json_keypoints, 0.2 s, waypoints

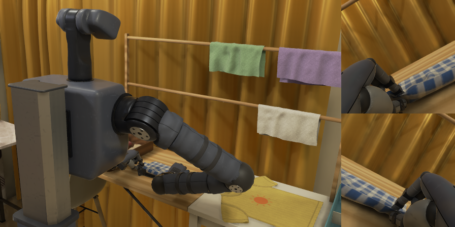R 449 -153 22, 65 14 -75, 76 -9 64, 0, tips 14 38 124, 17 52 126, 7 45 63, -10 43 56, -22 42 51. L 470 39 20, 60 -28 -75, -76 9 -64, 0, tips 13 -38 124, 18 -52 126, 7 -45 63, -10 -43 56, -22 -41 51. Base. Camera -715 -689 680, 86 43 -28, 46 -89 4
{"right": {"points": [371.8, -169.2, 111.8, 441.8, -152.1, 15.3, 457.0, -153.9, 28.1], "thumb": [13.7, 38.3, 124.1], "index": [16.5, 52.2, 125.5], "middle": [6.6, 44.8, 63.0], "ring": [-9.9, 42.7, 56.1], "little": [-21.6, 41.6, 51.0]}, "left": {"points": [398.7, 72.3, 110.5, 462.8, 40.1, 13.7, 478.1, 38.3, 26.5], "thumb": [13.2, -38.4, 124.0], "index": [17.9, -52.2, 126.0], "middle": [6.6, -44.8, 62.9], "ring": [-9.7, -42.6, 56.1], "little": [-22.0, -41.3, 51.1]}, "base": [0.0, 0.0, 0.000]}

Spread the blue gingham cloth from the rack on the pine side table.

{"right": {"points": [371.7, -169.2, 112.0, 441.7, -152.0, 15.6, 457.0, -153.8, 28.4], "thumb": [16.5, 52.1, 119.2], "index": [18.8, 37.9, 119.6], "ring": [-10.0, 42.9, 55.9], "little": [-21.3, 41.3, 51.1]}, "left": {"points": [400.3, 72.5, 111.8, 464.4, 40.3, 15.1, 479.6, 38.5, 27.9], "thumb": [15.2, -35.9, 123.0], "index": [16.4, -55.2, 124.5], "middle": [6.6, -43.8, 69.9], "ring": [-9.8, -41.1, 60.6], "little": [-21.5, -39.8, 54.6]}}
